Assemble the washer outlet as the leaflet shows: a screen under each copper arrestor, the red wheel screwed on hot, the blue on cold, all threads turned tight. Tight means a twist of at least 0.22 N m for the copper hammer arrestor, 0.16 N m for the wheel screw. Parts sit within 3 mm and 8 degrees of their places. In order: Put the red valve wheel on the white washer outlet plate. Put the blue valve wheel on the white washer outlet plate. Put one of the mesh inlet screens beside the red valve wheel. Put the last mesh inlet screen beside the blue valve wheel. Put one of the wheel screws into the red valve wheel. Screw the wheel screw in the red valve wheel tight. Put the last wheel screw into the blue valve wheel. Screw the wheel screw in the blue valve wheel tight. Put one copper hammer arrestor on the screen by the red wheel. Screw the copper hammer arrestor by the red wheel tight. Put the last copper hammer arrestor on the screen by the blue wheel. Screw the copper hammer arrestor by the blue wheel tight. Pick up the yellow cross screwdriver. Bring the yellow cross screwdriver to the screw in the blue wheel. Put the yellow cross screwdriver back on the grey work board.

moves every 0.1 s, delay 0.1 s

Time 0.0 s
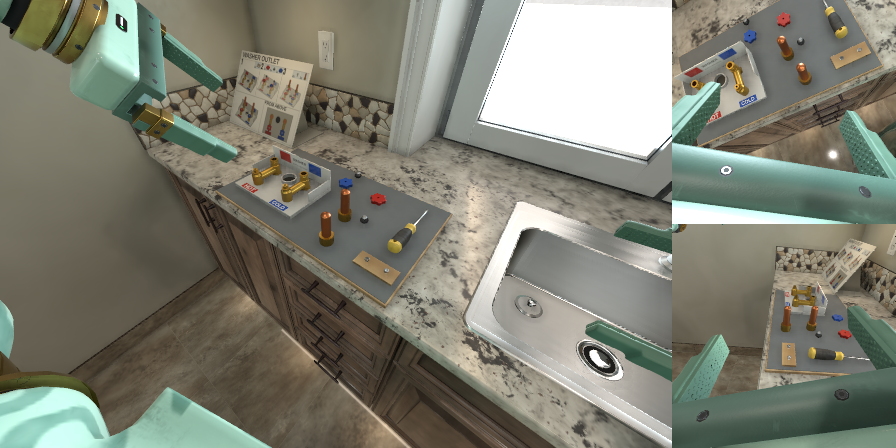C543 R569552285423507563559469575110e606601203 L467531329546574549529540413110e388539303

hold
B500502498
B501509493
L499500500 B501518485
B502528477
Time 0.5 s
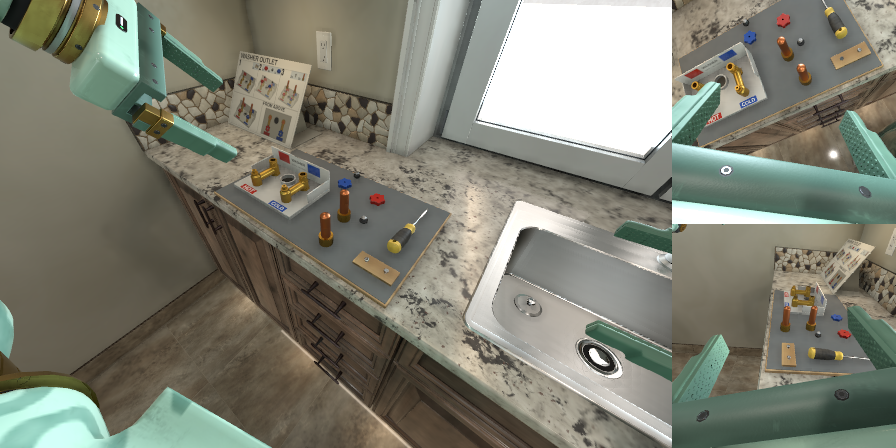C543 R569552285423507563559469575110e606601203 L467530329546574549529540413110e388539303

B503536470
R498499500 B504543465
B505548460
B505553456
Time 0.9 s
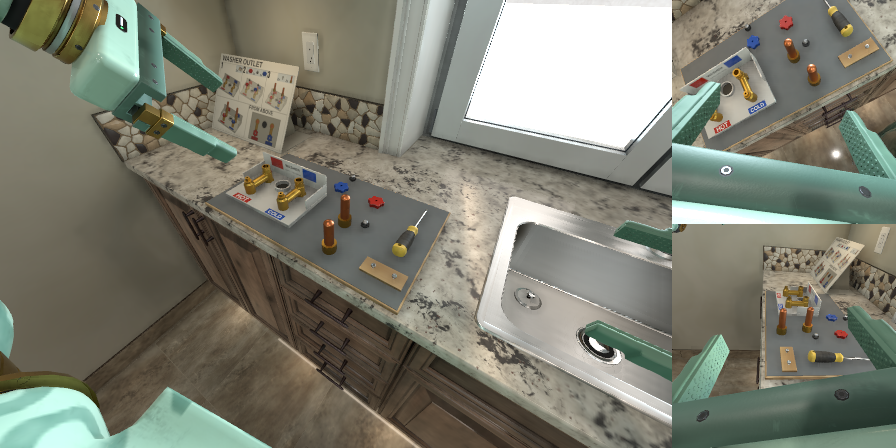C543 R569552285423507563559469575110e608601203 L467531329546574549529540413110e389539301

B506556454
B506558453
B506557453
B505555454
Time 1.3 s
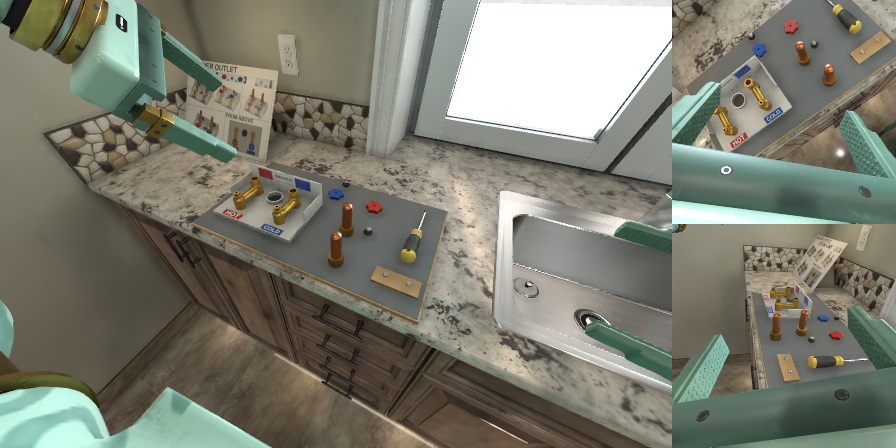C543 R569552285423508563559469575110e609601203 L467531329546574549529540413110e390539300

B505552457
B505547461
B504540467
B503533472
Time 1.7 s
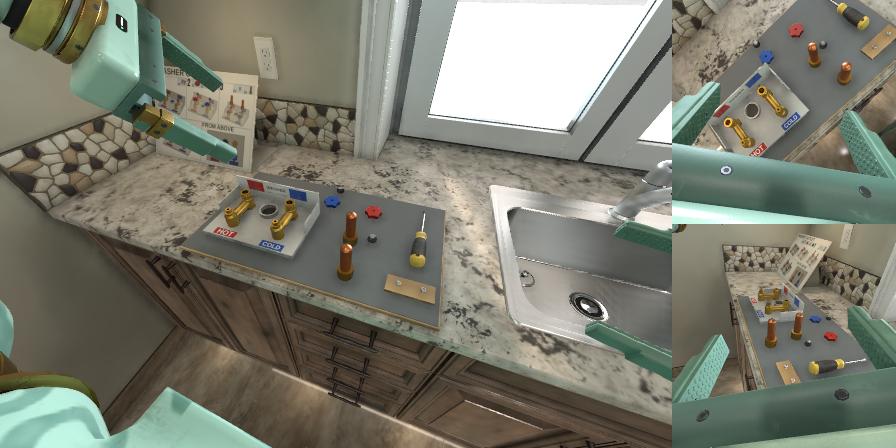C543 R569552285423508563559469575110e609601203 L467531329547574549529540413110e390539301

B502525479
B501516487
B500507495
hold
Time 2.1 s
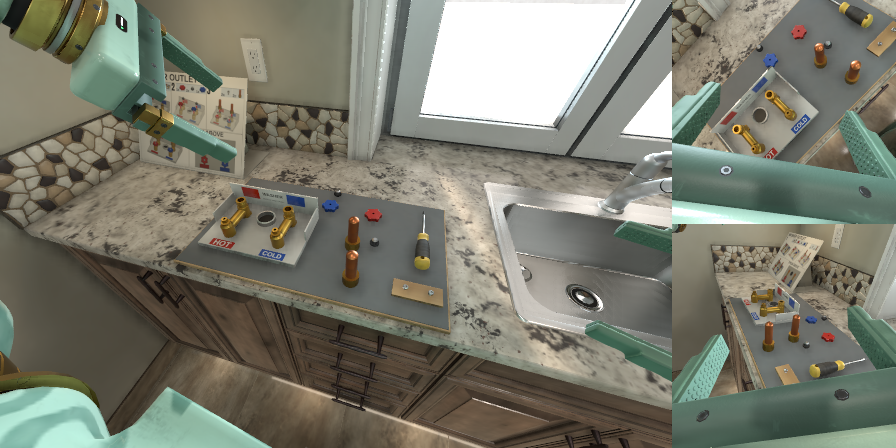C543 R569552285423508563559469575110e607601203 L467531329547574549529539413110e389539303

hold
hold
hold
R510499492 L508511507498497499460
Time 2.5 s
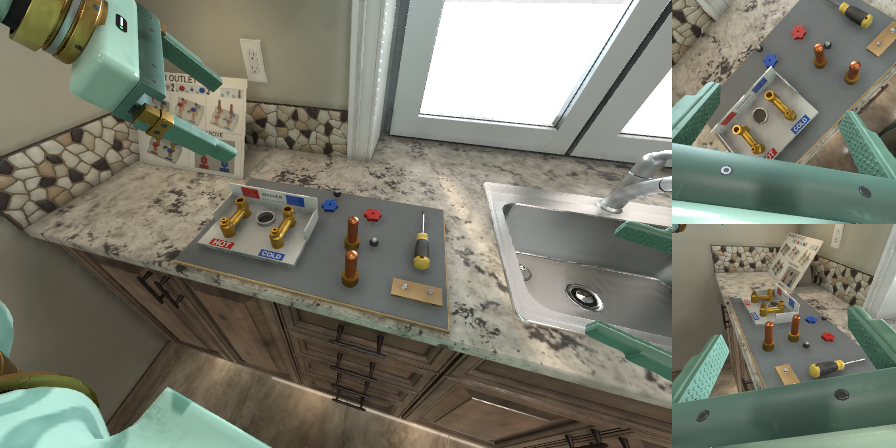C543 R569552285423507563559469575110e606601203 L467531329546574549529540413110e388539303

R523499482 L519522513496493499460
R533500475 L528531519494490499469
R537500473 L531534522493487498500
R536500473 L531536523493485497500
